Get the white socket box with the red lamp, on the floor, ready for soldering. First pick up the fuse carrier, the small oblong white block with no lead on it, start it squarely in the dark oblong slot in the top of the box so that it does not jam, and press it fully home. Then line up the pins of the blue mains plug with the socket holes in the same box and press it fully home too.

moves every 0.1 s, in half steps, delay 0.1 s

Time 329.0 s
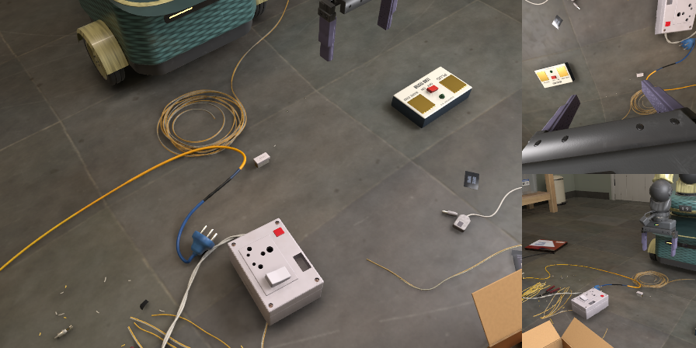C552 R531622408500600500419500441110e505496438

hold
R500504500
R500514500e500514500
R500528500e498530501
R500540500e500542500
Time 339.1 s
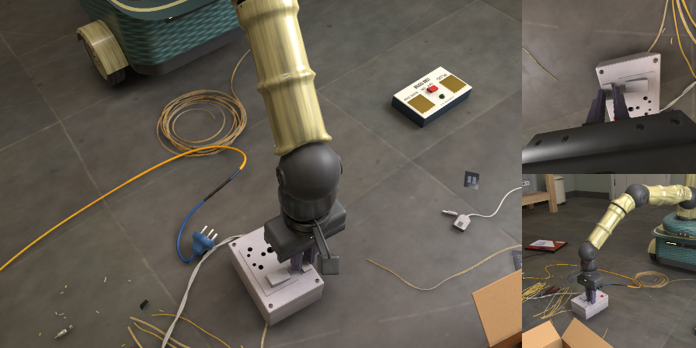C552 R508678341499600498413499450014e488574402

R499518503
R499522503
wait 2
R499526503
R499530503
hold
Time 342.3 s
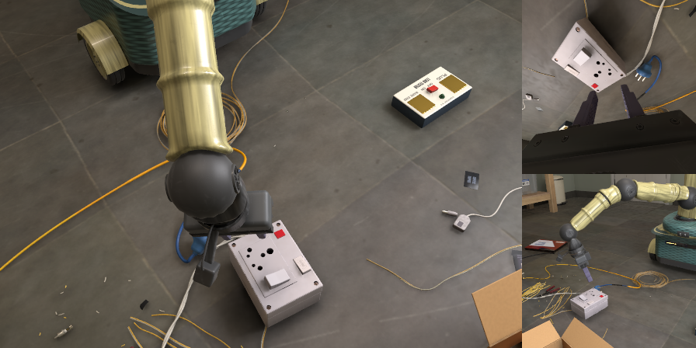C552 R481662347519592534403513519042e464572396

R426532513530550495500
R428544512528546495500
R437554512524538497500
R448554508518530496500
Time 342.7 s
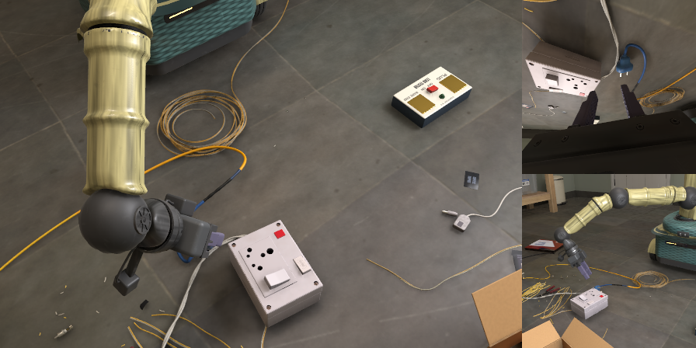C552 R467670349534584543414509550042e449587394

R462544506512522498500
R476530503508514499500
R487514500504506499500
hold
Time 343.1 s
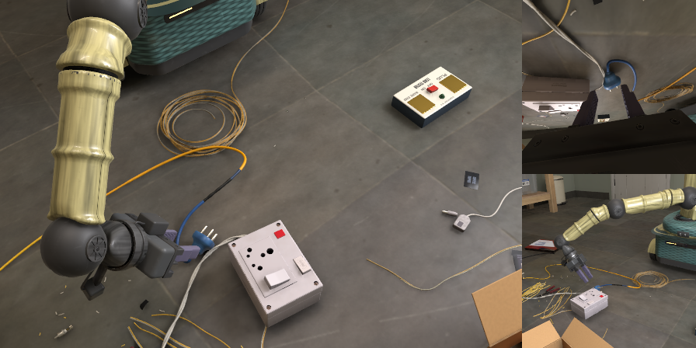C552 R460678350542579544422506562042e443598394

R500498500
R502498499500500500500
hold
R500500500
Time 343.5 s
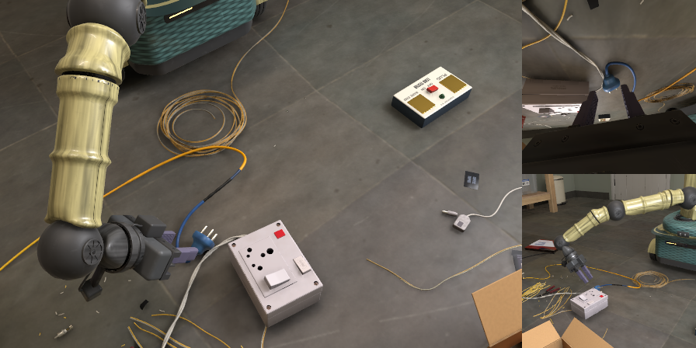C552 R460678350542579544422506563042e443598394

R501502502
R504516505
R507528508498498501500
R510536512498496501500
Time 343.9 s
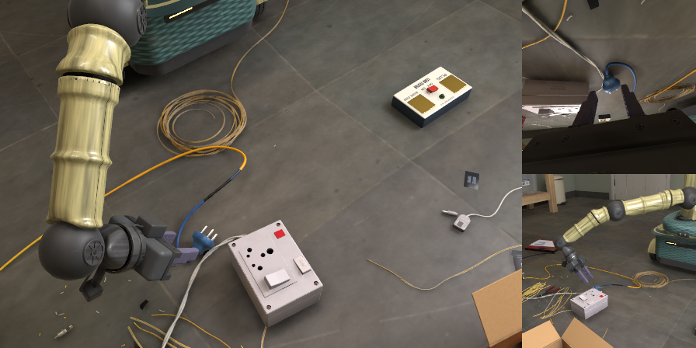C552 R460682351541580544422506562042e444599394

R512532511
R512530513
R511524513
R510520512
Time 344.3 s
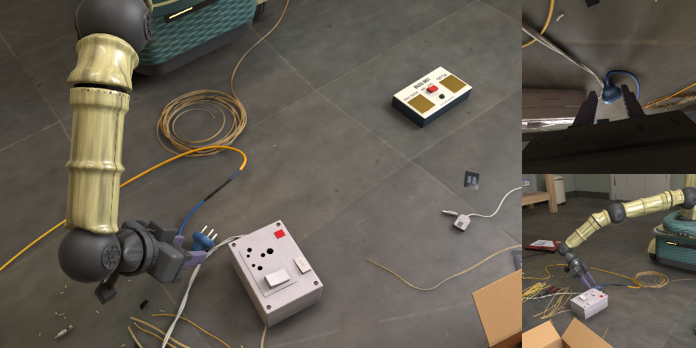C552 R462687353541580544421506561042e445601394

R509518510
R506512506
hold
hold
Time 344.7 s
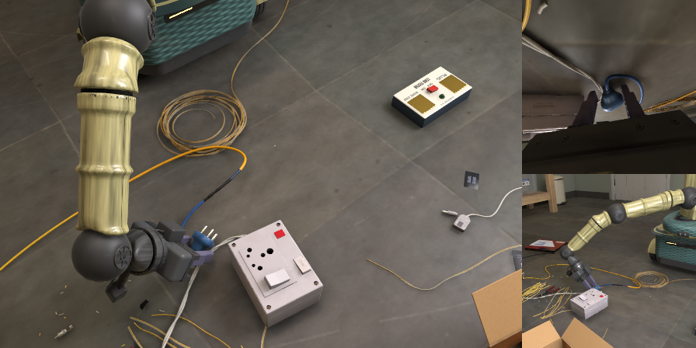C552 R464691355541580544421506561042e446601394

R499498498498498501460
R500498500500498500460
R500498500500500500470
hold
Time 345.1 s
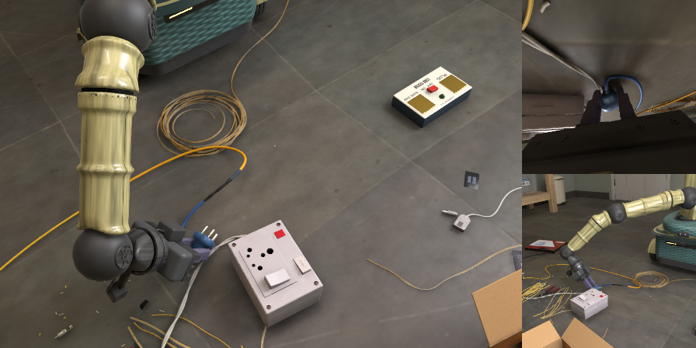C552 R464691355540580545421506560026e446601394

hold
hold
R502478499497496497500
R505456496492492494500
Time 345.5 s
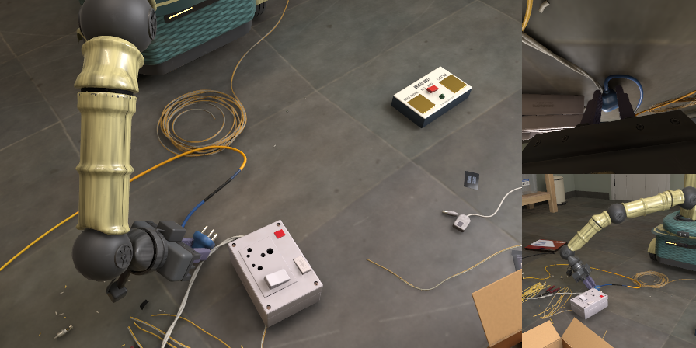C552 R464689355541580544420508560025e446599394

R510436491482486491500
R514430491472476486500
R515438489464470480500
R517456488461466477500
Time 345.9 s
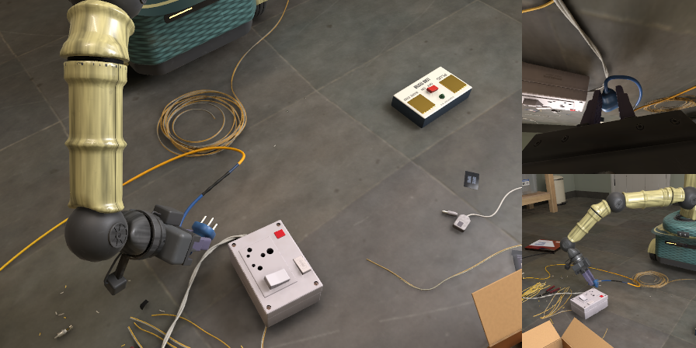C552 R466677354542583536414523546025e445579395

R518466490459462475500
R519466488456462474500
R519466488458464473500
R519468488459464475500
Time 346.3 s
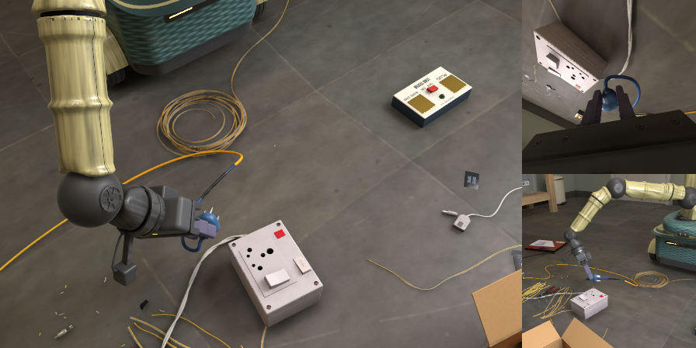C552 R470669351549584522413548511025e439568397

R519470488457464476500
R522474489457464476500
R522476489458462473500
R522480491458462473500e460508506
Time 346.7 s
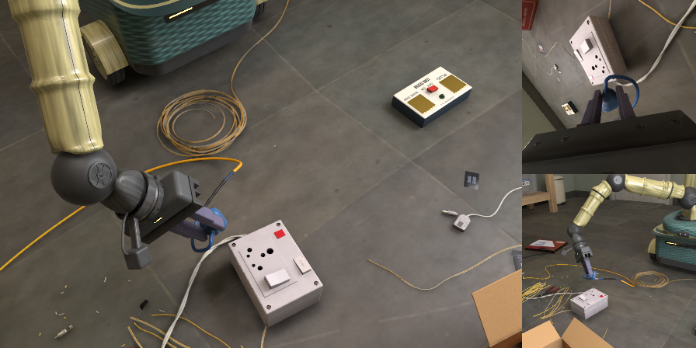C552 R475663349559580511425560470025e430564400

R522484491457464476500
R522486491457464476500
R520490491459464475500
R522494491458464473500
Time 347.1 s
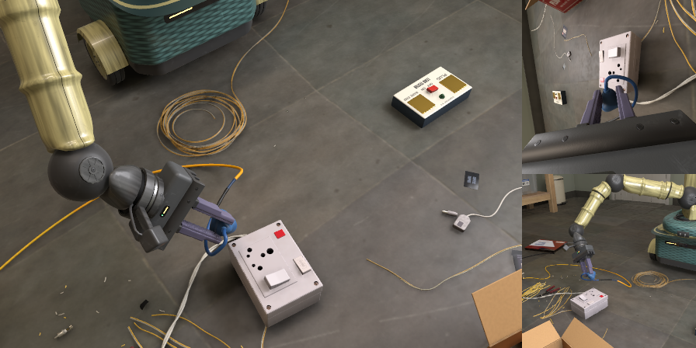C552 R480660347571570505450555434025e421569401

R522498491456462474500
R523500493457464476500
R523500493457464476500
R523500493457464476500
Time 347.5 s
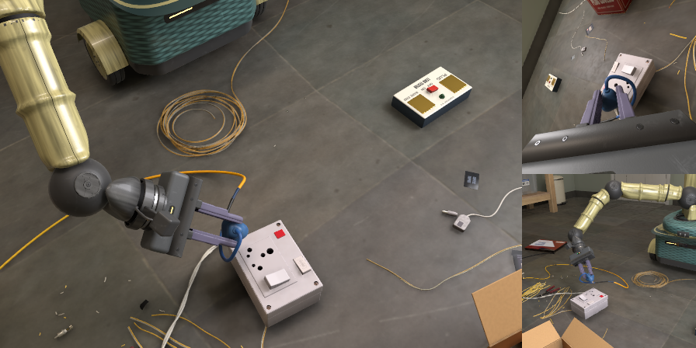C552 R485660345581558506481536409025e416581401

R522502495459464475500
R520502496461466477500
R516502497469474481500
R512500498477482486500
